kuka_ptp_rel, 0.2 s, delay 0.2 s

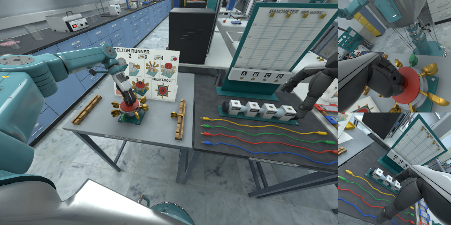R joints 106 53 -73 117 72 -92 61, 497 -222 1148, 0 0 -100, 100 0 0, 96, tips 15 -12 123, 21 106 124, 4 106 125. L joints 98 52 -103 57 132 -93 -110, 495 378 967, 0 1 -100, 38 93 0, 27, tips 13 -24 124, 22 -67 125, 4 -66 125. Torso joints 309. Base. Camera 142 27 1364, 64 23 -74, 34 -94 0

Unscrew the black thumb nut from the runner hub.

R: PTP_REL {A1 -0.17, A2 0.05, A3 -0.08, A4 0.00, A5 -0.12, A6 0.15, A7 -0.02}
L: PTP_REL {A1 4.06, A2 7.98, A3 -4.46, A4 13.63, A5 -6.92, A6 17.18, A7 24.31}
L: GRIP(12.0)
SET_torso({t1 1.0})
